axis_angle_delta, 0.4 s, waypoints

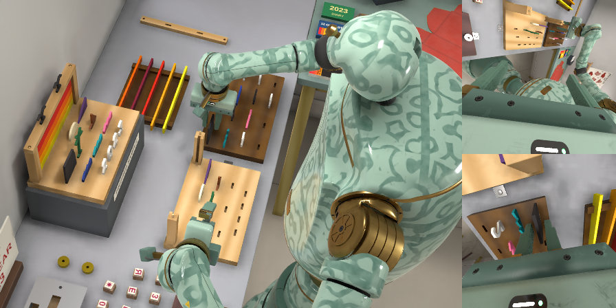R 356 -349 53, 0 0 -100, 100 -9 0, 22. L 314 140 298, -9 -77 -64, -7 -63 77, 110. Base. Camera 269 944 1628, 1 -61 -80, -99 -13 9

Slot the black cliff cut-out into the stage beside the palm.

right position: 0.0 0.2 -1.2; rotation: -0.64 -0.65 -0.42 0.2
left position: 0.0 0.0 0.0; rotation: 0.31 -0.95 0.01 0.4
base: 0.0 0.0 0.0
